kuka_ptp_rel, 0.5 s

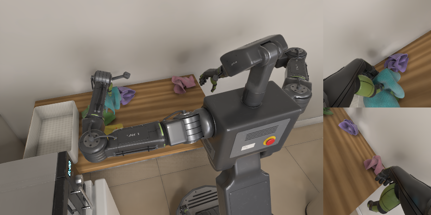R joints 87 43 -93 125 48 -67 66, 448 -68 1019, 8 3 -100, 90 43 8, 57, tips 15 11 124, 21 83 126, 4 83 126, -12 83 122, -28 85 109. L joints 47 89 -37 107 76 -59 24, 475 458 1107, 13 1 -99, -99 -4 -13, 6, tips 17 -35 125, 21 -57 126, 4 -56 126, -12 -78 122, -27 -83 109. Torso joints 476. Base. Camera -444 442 1863, 68 -19 -71, -29 -95 -3

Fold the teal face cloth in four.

L: PTP_REL {A1 5.09, A2 -7.41, A3 -4.97, A4 2.87, A5 2.21, A6 -0.06, A7 -8.05}
L: GRIP(0.1)
